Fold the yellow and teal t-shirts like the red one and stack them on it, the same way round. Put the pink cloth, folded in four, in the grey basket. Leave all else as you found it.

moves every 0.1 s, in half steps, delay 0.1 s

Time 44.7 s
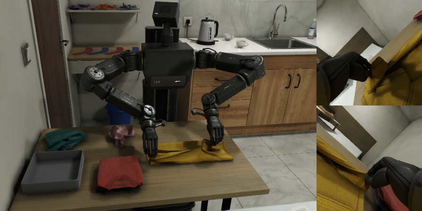C525 R500674498508586450513450415000t512538602i515550605m503548604r490543603l477545592e429610553 L565668514503592460494540591000t510456600i519454605m502452606r489460602l476457592e623601582

R499512509 L495528523494504500500e508536506
R500510506493500498500e497524503 L498522518e510536505
R499506504e496526506 L500516511e509532507
R499504503496500499500 L500510506498500501500
hold
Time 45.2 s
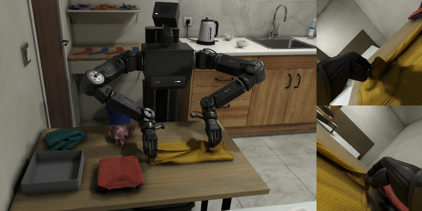C525 R500676499508583445512445418000t512538601i515550605m503548604r490543603l477545592e429614554 L564673518502590457496543590000t510456600i519454605m502452606r489460602l476457592e624607583

hold
hold
L501498502
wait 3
R499496504 L499498504
R499494504 L499496504500502500500
R498492507500498500500 L499494509
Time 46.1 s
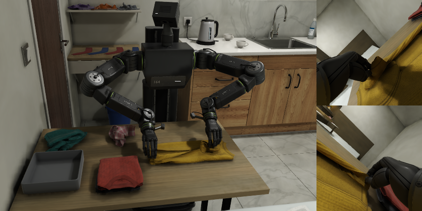C525 R500676499508583445512444418000t512538601i515550605m503548604r490543603l477545592e428616554 L564674518502590456496544590000t510456600i519454605m502452606r489460602l476457592e625609583

R500488511500496500500 L498492513499504498500
R497488516500492500500 L498492518499504498500
R496488518500492500500 L496492520500506500500
R496494520503490501500 L497494522500506500500
R496498520504492501500 L497498522500508500500
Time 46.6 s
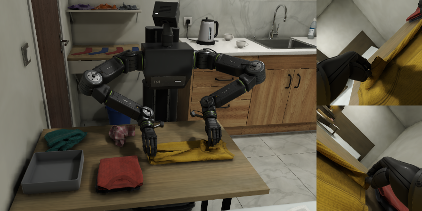C525 R500674501510583445515444418000t512538601i515550605m503548604r490543603l477545592e426615555 L564672520501590456498544590000t510456600i519454605m502452606r489460602l476457592e626608584

R496504520504492501500 L497504522
R498506518504494501500 L498506518500506500500
R498506513 L498506513
R497506510503498501500 L498506511
hold
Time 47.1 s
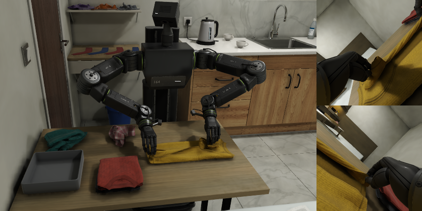C525 R499675505512584448519446418000t512538602i515550605m503548604r490543603l477545592e423615557 L563673524499590456502544590000t510456600i519454605m502452606r489460602l476457592e628609586

L499502504
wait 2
R501498502
hold
R500496500 L500498500
R501496497 L501496497498500501500
R502492493497502499500 L502492493
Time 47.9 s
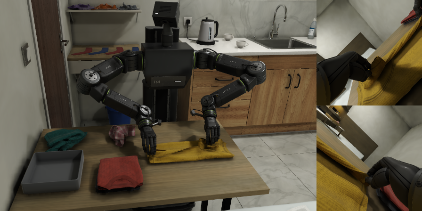C525 R499675505512585448520447417000t512538602i515550605m503548604r490543603l477545592e423615557 L563674524499590456502544590000t510456600i519454605m502452606r489460602l476457592e628609586

R503492490 L502492489496498501500e494496494
R502490487496504499500 L503492484496496499500e492492490
R503492484496504499500 L502494482496496499500
R502494482496506499500 L504494480496494499500
R502498480 L503498478496494499500
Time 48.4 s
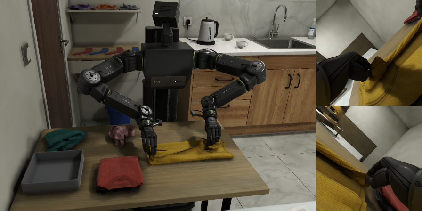C525 R500674503511584446518445418000t512538602i515550605m503548604r490543603l477545592e424615557 L564672521500589454501546589000t510456600i519454605m502452606r489460602l476457592e627609586

R504500482497504499500e516498490 L503502478496494501500
R503502484 L502506480498494501500
R504504486 L503508484
R500506489500502500500 L502508489500496500500
L501506491
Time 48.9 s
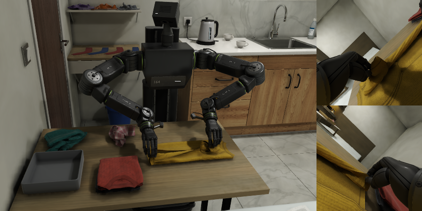C525 R500675499511583445516444419000t512538601i515550605m503548604r490543603l477545592e426615555 L564673517501588453497547588000t510456600i519454605m502452606r489460602l476457592e625610584

R501502496
hold
hold
R501500502
hold
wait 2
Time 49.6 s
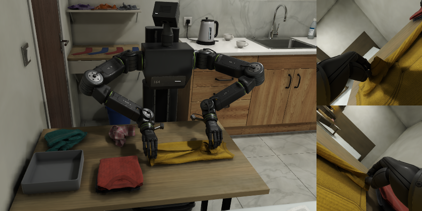C525 R500675498510583445515444418000t512538601i515550605m503548604r490543603l477545592e427615555 L564674516502588453496547588000t510456600i519454605m502452606r489460602l476457592e624610583

hold
L500496500
R500496500 L501492497502498499500
R499494498503502501500 L501486491504498501500
R500490494507502502500 L502480487506496500500
R501488491509502501500 L504474480509496501500
R502488489511502502500 L503470473511496500500
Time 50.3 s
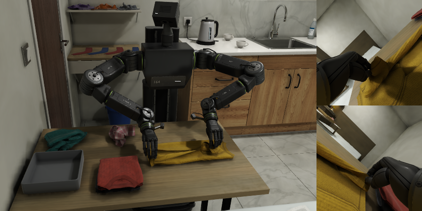C525 R500675497509584447515446417000t512538602i515550605m503548604r490543603l477545592e427614555 L565672514502589455495545589000t510456600i519454605m502452606r489460602l476457592e624609582

R503488484513502502500 L503466465511494502500e485464486
R502488482514502504500 L503466461513492502500
R504490480516502503500 L506470456515492501500
R503492478516502503500 L506474451517492500500
R504496475516502503500 L508480444517490500500
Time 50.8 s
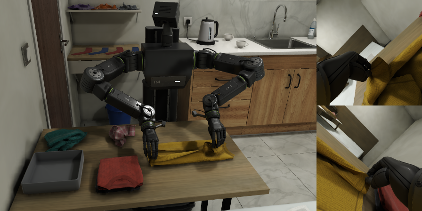C525 R501673494507589455515454412000t512538602i515550605m503548604r490543603l477545592e429611554 L565667507503593464491536593000t510456600i519454605m502452606r489460602l476457592e622603580

R505498473516502503500e521480488 L507482440516490503500
R504498475515502501500e521480488 L505486447514490504500
R504498482513502502500 L503490461511492502500
R501496496504500501500 L500492489504496501500
R499492509496500499500 L498496518496502499500
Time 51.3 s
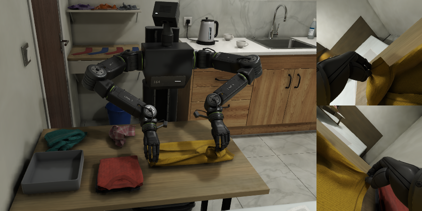C525 R502673489506593464514464408000t512538602i515550605m503548604r490543603l477545592e432607552 L566664497504596474485526595000t510456600i519453605m502452606r489460602l476457592e616599576

R496488520489498498500 L497498546489506498500e520504516
R495488529485498499500 L496500561484510497500e529508524
R496492531482496498500 L495504565482510498500e533512527
R494498532482496498500 L492508562482510498500e529518524
R493504530482496496500 L493518558483510500500e524526519
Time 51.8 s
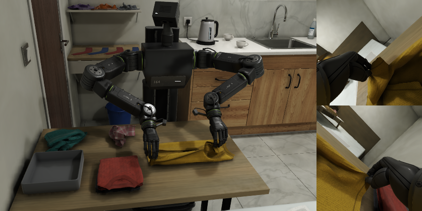C525 R501671493507590457515456411000t512538602i515550605m503548604r490543603l477545592e430608553 L566664506504594466489534593000t510456600i519453605m502452606r489460602l476457592e620599579

R495510529482496496500 L492526551483512500500
R497512527484498497500 L494532542485510499500
R498516524487500498500 L495534534487508498500
R500516517490500497500 L496534525489504500500
R498516513493500498500 L498532518492502501500
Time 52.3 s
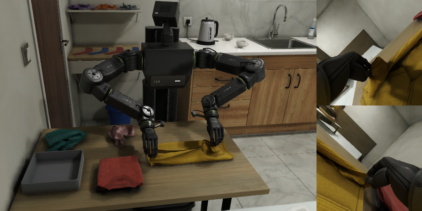C525 R500673498509585448515447417000t512538602i515550605m503548604r490543603l477545592e427613555 L565670514503590456495544590000t510456600i519454605m502452606r489460602l476457592e624605582

R499512509495500498500 L498524511494502500500
R498508507496500499500 L500516506
R499504504 L499510504
hold
hold
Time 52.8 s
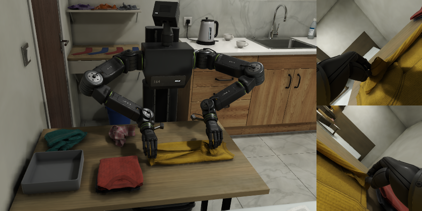C525 R500676499510583445515444418000t512538601i515550605m503548604r490543603l477545592e427616555 L564674515502588453496547588000t510456600i519454605m502452606r489460602l476457592e624610583

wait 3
Rt504519490i502483493m500493497
R501498502502500499500t503515493i502485495m500494498 Lt505488494i498513495m502509496r500498501l500499500
Rt502513494i501487495m500495498 L501498502t503502501i498505498m501503498r500494501l500496500
R500496500504500501500t501508497i500490497m501496499r500501500l499501500 L501498502503500501500t503513504i499498500m501499499r500494500l500491500
Rt500498501i500496499m501500500r500505500l500504500 Lt503514504m501500499r500493500l500493500
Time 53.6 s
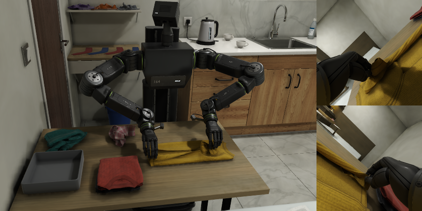C525 R500676499510583446515445418000t514538602i517550606m503548605r490543603l477545592e427616555 L564674515502588453497547588000t510457600i519454605m503452606r489458602l476456592e624610583

R498494501504500501500t499490502i501501499m500504500r500506499l500506500 L501496502t504519504i499494500m501496499r500493500l501494500
R498494501504500501500t499490502m500502500r500506500l500504499 L501496502502500499500t502510502i499497500m500498500r500496500
R501494502505500502500t499486502i500506500m500506500r500508500l500508500 L499496503502500499500t500507500i500494500m500494500r500494500l500494500
R501494502507500502500t500494501i500503500m500502500r500504500l500505500 L499496503504500499500t499501500i500498500m500498500r500497500l500496500
R501496502507500502500t500494500i500506500m500506500r500507500l500508500 L500496500504500501500t499504500i500495500m500494500r500493500l500493500
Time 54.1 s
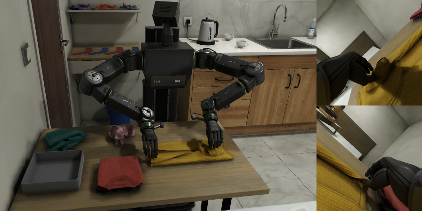C525 R500675499510585448515447416012t513528604i518551605m503551605r490551602l477551592e427614555 L564674515502589455496545589014t514475605i517448605m503448605r489449602l477447592e624609583

R500496500507500502500t500499500i500502500m500502500r500503500l500503500 L500496500504500501500t499501500i500498500m500498500r500497500l500497500
R500496500509500501500t500495500i500506500m500506500r500506500l500506500 L500496500506498500500t500505500i500494500m500494500r500494500l500494500
R500494500511502500500t500498500i500502500m500502500r500502500l500502500 L500496500509498501500t500501500i500498500m500499500r500499500l500499500
R500494500511502502500t500495500i500505500m500506500r500505500l500505500e506478494 L500496500511498500500t500506500i500494500m500494500r500494500l500494500
R500494500513502502500t500498500i500502500m500502500r500502500l500502500 L500496500511498500500t500502500i500499500m500499500r500499500l500499500e494484494
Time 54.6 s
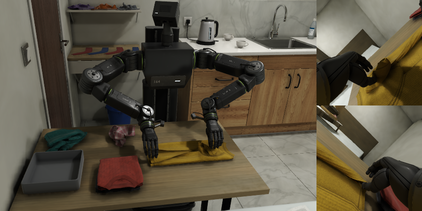C525 R500675499509588453516452414025t512521605i518558605m503558605r490558602l477560592e427613555 L564673515502591458496542591025t513479605i518442605m504442605r489442602l477440592e624608582

R500496500513502502500t500494500i500505500m500505500r500505500l500505500 L500496500511500500500t500507500i500494500m500493500r500493500l500494500
R500494500513502502500t500498500i500502500m500502500r500502500l500502500 L499496498511500500500t500501500i500499500m500499500r500499500l500499500
R500496500513502502500t500494500i500505500m500505500r500505500l500506500 L499496498511498500500t500506500i500494500m500494500r500494500l500494500
R502496499513502502500t500498500i500502500m500502500r500502500l500502500 L501496496511498500500t500501500i500499500m500499500r500499500l500499500
R501496497512502504500t500494500i500505500m500505500r500505500l500505500 L501496496511498502500t500507500i500493500m500493500r500494500l500494500
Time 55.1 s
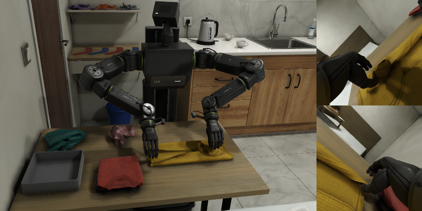C525 R500674499507592461515460410034t512516605i518563605m503563605r490563602l477565592e428608554 L564673515502594465495535594034t512484605i518437605m503437605r489437602l477435592e623605582

R501496497512502504500t500498500i500502500m500502500r500502500l500501500 L501496497513498502500t500502500i500499500m500499500r500499500l500499500
R501496497511500502500t500494500i500505500m500505500r500506500l500504500 L501496497513498502500t500507500i500494500m500494500r500494500l500494500
R501496497513500502500t500498500i500502500m500502500r500502500l500502500 L501496496511498500500t500502500i500499500m500499500r500498500l500499500
R499496498513500502500t500495500i500505500m500505500r500505500l501503500 L501496496511498500500t500507500i500493500m500493500r500493500l501496500
R499496498511502502500t500498500i500502500m500502500r500501500l500502500 L501496496511498500500t500502500i500498500m500498500r500498500l500499499
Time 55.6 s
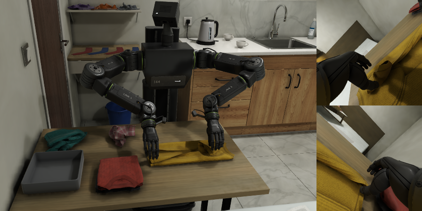C525 R500674498505595469515468406046t512510605i518568605m503569605r490569602l477570592e429606553 L565673514501596473493527596047t512491605i518431605m503431605r489430602l477428592e623603581

R499496498509502501500t500496500i500504500m500504500r500504500l501502500 Lt500506500i500493500m500494500r500494500l500496499
R500496500509502501500t501498500i500502500m500502500r500502500l500503500 L499496498506500500500t500503500i500497500m500497500r500497500l500497499
R500498500t501497500i500503500m500503500r500503500 Lt500504500i500496500m500496500r500496500l499494498
Rl500502500 L500496500504500501500
Rt500499500m500501500 L500498500
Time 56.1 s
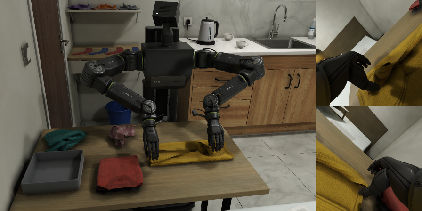C525 R500674498504597475514475404054t513506605i518573605m503573605r489573602l477575592e430604553 L565672514501598478493522597059t512496605i518425606m503425605r489424602l477425592e622601580

Ll500498499e492492494
hold
hold
hold
hold
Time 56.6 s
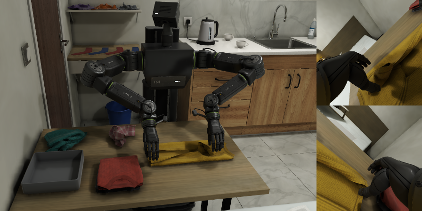C525 R500674498504597476514476404056t513505605i518574605m503574605r489574602l477574592e430604553 L565672513501598480493520598061t512498605i518424606m503424605r489423602l477425591e621600580

R501498502503500501500
R502498499504500501500 L500498500502500499500
R504498499507500502500 L499498498504500501500
R508498497511500502500 L501498496509500501500
R509498497516500503500 L500498494513500502500
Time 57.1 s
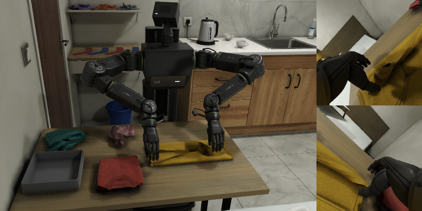C525 R501674498503598478514478403056t513505605i518574605m503574605r489574602l477574592e431604553 L565672513501598481492519598061t512498605i518424606m503424605r489423602l478425591e621599580

R513498495520500504500 L501498491517500500500
R513498495525500504500 L499500492522500501500
R513498495527500503500 L499500492523500500500
R513498495529500505500 L500500494524500502500
R514500497529500505500 L498498494524500502500
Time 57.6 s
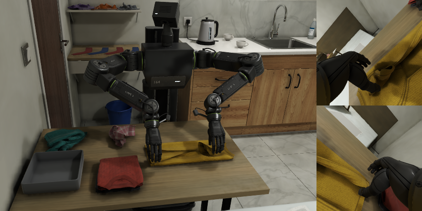C525 R503674497501600493515493401056t513505605i518574605m503574605r489574602l477574592e435601551 L565672512501600494492506600062t512498605i518424606m503424605r489423602l478425591e618597578

R514500497529500505500 L501500496524500502500
R513500500529500505500e536492488 L499500498524500502500
R511504500531500504500e538496487 L498504501524500502500
R510508503529500503500e534502488 L499506503524500502500
R509512507527500503500e530508489 L498510505522500503500
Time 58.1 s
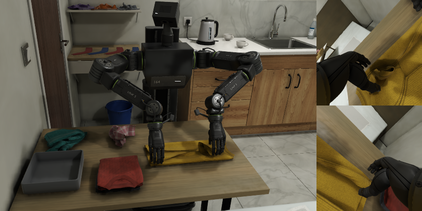C525 R505674497497599514514514402056t513505605i518574605m503574605r489574602l477574592e441599549 L565673511499599510492490599062t512498605i518424606m503424605r489423602l478425591e615595576

R506510511522500503500e523510492 L498508511520500502500
R500506519e509504497 L496506520
R495504527 L497504533e501494502
R493500534 L494500542
R490500539 L492498551
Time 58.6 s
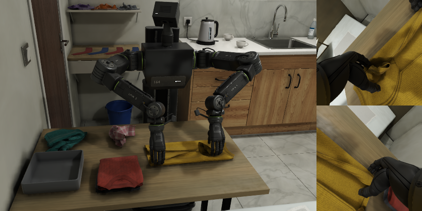C525 R506676500496597525514526404056t513505605i518574605m503574605r489574602l477574592e444599548 L564675515498598520492479598062t512498605i518424606m503424605r489423602l478425591e614594575

R489500542 L492500556
R490500544 L491500558
R489500542 L492500556
R489500542 L492500556
R489500540 L491500554e510492511
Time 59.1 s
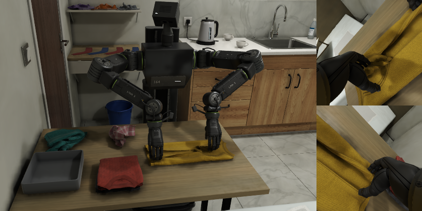C525 R504676508496597525514525404056t513505605i518574605m503574605r489574602l477574592e439598549 L562675525498598520493480598062t512498605i518424606m503424605r489423602l478425591e617593578

R489500540 L491500554
R490500537 L491500554
R490500537e486492507 L491500554
R489500536 L494500551
R490498533 L495500546
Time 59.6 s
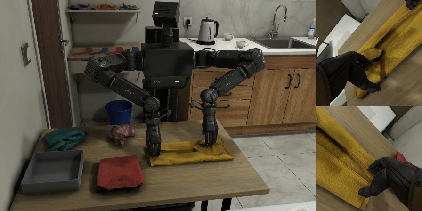C525 R502677515496597525514525404056t513505605i518574605m503574605r489574602l477574592e435598551 L561675535498598520492480598062t512498605i518424606m503424605r489423602l478425591e620592580

R490494531497500499500 L494496542498504501500
R492488526493500498500 L494490538496508499500
R493478523489500498500 L495480534494512500500
R495468521485500499500 L495472529492514501500
R495464517487500498500 L495468523492512501500
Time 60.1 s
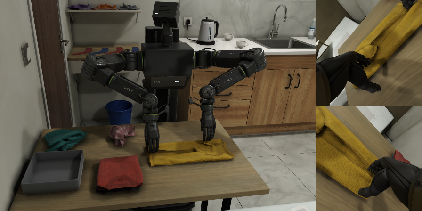C525 R500675520497598521514522403056t513505605i518574605m503574605r489574602l477574592e432596553 L560673543499598518497482598062t512498605i518424606m503424605r489423602l478425591e622592583

R496466514487500498500 L498468518494510500500
R497472510 L498474511496508499500
R498480507 L498482507
R499488503497500499500 L499488504
hold
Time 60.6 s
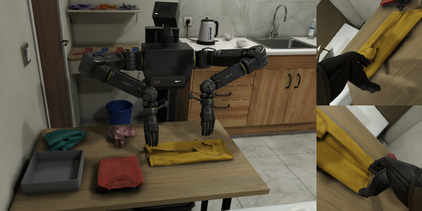C525 R500669522498599514514515402056t513505605i518574605m503574605r489574602l477574592e428594555 L559668545500599514503486599062t512498605i518424606m503424605r489423602l478425591e625590586

hold
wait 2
R499498503498498501500 L499498498498502501500
R499498504498494501500i500499500 L500498494498504501500e497494499
R499498504498488501500 L499494485498508501500t501497500i500501500m500501500
R499498504497484499500t500501500r500499500l500501500 L499492479496514501500t501500500r500501500l499498499
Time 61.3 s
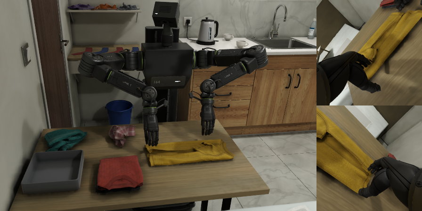C525 R500669522498599514515514402056t513505605i518574605m503574605r489574602l477574592e428594555 L560668545500599514504486599062t512498605i518424606m503424605r489423602l478425591e625589587

R498496505497476497500m500499500 L497488467496520501500t500498500
R496496506497470497500i500499500m500498500r500498500l499500500e481494513 L494486460494524502500t500492500i500505500m500503500r500502500l499499500
R496494508494464496500t500504500i500497500r500499500 L489484451494528502500t500500499i500500499m500501500
R494494508494460496500t500502500i500498500m500498500r500499500l500499500 L485484446492532503500t500494500i500503500m500503500
R496494508494458496500t500504500i500497500r500499500 L480486443492534503500t500503500i500499500m500501500
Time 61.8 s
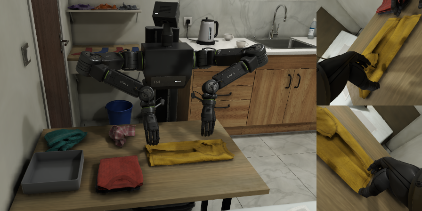C525 R499668522497599511531512406054t513506605i518572605m503572605r489573602l477574592e425593557 L559666538501599512516488598053t513492605i518427605m503426605r489425602l477425592e624588586

R494496508494456496500t499500500i500499500l500499500 L474488443492536503500t500501500i500501500r500502500l500501500
R496496508494456496500m500499500r500499500 L468490445492536503500e472492474
R496496506492456496500t499500500r500498500l500499500 L465490447492536503500l500501500
R496498506492456496500m500499500e474506517 L461492448491534503500t500499500i500501500m500501500
R496498508494456496500l500499500e477518514 L459492451491534503500m500502500r500502500l500501500
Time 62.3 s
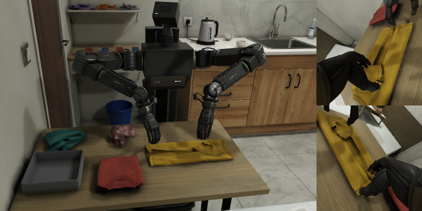C525 R498668523497600506557507418050t512508605i518570605m503571605r490571602l477573592e419593561 L554664527502600507539493592054t513494605i518427605m503427605r489427602l477425592e620586582

R496498508494456496500t501505500i500497500m500499500r500499500 L458494453491534503500t500495500i500503500
R498498507494456496500t501502500i500499500m500498500r500499500l500499500 L454496454492536503500t500498500i500502500m500502500l500502500
R498500507494456496500t501504500i500497500e488512508 L451498458492536503500t500497500i500503500
R498500507494456496500t500499500i500499500m500498500r500499500l500499500 L449498458493538505500t500492499i500505500m500503499r500502500l500502500
R498500507497456497500r500499500e493516505 L443500458495540504500t500498500i500501500m500501500
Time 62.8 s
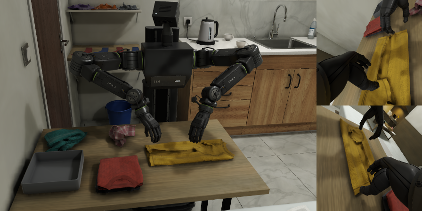C525 R498668524499600502579502439045t513511605i518568605m503569605r490570602l477571592e415595564 L545663517501600502560498580049t513491605i518430605m503429605r489429602l477428592e613587576

R500500506497454499500t499500500r500498500l500499500 L434500457497542503500i500501500m500502500r500502500l500502500
R502500506499454498500m500499500 L424504457498544501500t500503500i500499500l500501500
R500502506499454498500t500500499l500499500 L415506456498544501500t500501500i500501500m500502500r500502500l500502500
R500504506499454498500t501505500i500497500m500498500r500499500l500499500 L407510458498544501500l500501500
R500504506500454500500t500501500i500499500r500499500 L403512460498544501500t500498500i500502500m500502500r500503500l500502500e406570454
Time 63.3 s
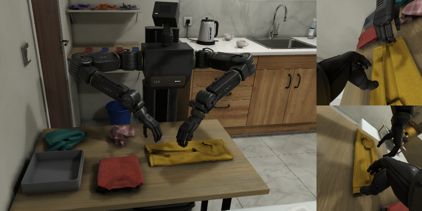C525 R498668525500600500594500465044t512512605i518567605m503567605r490568602l477570592e414598564 L532664508500600501580499560045t513489604i518432605m503432605r489431602l477430592e603596568

R499506504500456500500t500504500i500498500l500499500 L401516465498546501500t500495500i500502500m500501500e397568460
R501508504500456500500t500501500r500499500 L403518470498544501500t500498500m500502500l500502500e386562465
R501512504500460500500t500499500m500499500r500499500l500499500 L410522478499540503500t500495500i500503500l500501500
R501514504500466500500t501500500r500498500 L419526486499534503500t500501500i500501500r500501500l500501500
R501518504500474500500t500499500r500499500l500499500 L433534491498526501500t500501500m500501500
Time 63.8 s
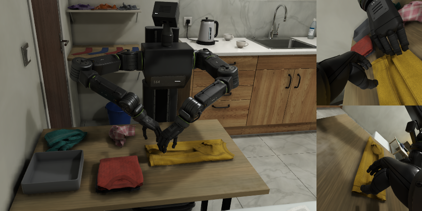C525 R497670525500600500600500494039t513515604i518565605m503566605r490566602l477568592e415603563 L513667501500600500594499534039t513486604i518435605m504434605r489434602l477432592e584609561

R501520504500482500500 L447536495498518501500
R501518502 L463532498
R501514502498494501500 L477524500
L488514502500502500500e473524501
hold
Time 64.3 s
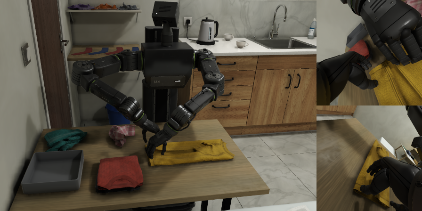C525 R497673526500600500600500507039t513514604i518565605m503565605r490565602l477567592e417606561 L502673499500600500598500522039t512486604i518435605m504435605r489434603l477433592e570616560

hold
R501500504500500500500
hold
hold
hold
R503498501
